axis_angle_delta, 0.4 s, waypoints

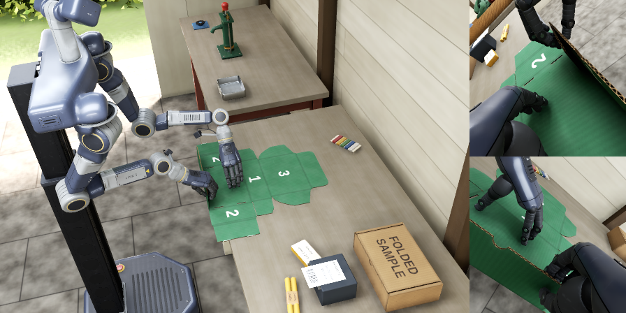R 362 -76 56, 13 0 -99, 99 -2 13, 2, tips 15 43 121, 21 61 124, 4 60 123, -12 61 122, -27 62 109. L 469 37 17, 2 -1 -100, 2 100 -1, 96, tips 15 12 123, 21 -104 125, 5 -103 126, -13 -107 122, -28 -104 102. Base. Camera 256 -1456 1314, 13 77 -62, 97 -22 -8

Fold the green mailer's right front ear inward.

right position: 0.0 0.3 -0.3; rotation: 0.48 0.48 0.73 0.5; gripper: 0.0; thumb: 0.0 0.0 -0.1; index: 0.0 0.1 0.0; middle: 0.0 -0.1 0.0; little: 0.0 0.0 0.0
left position: -0.4 0.3 -1.0; rotation: 0.89 0.46 0.00 2.7; thumb: 0.0 0.0 0.0; index: 0.0 -0.1 0.0; middle: 0.1 -0.2 0.1
base: 0.0 0.0 0.0
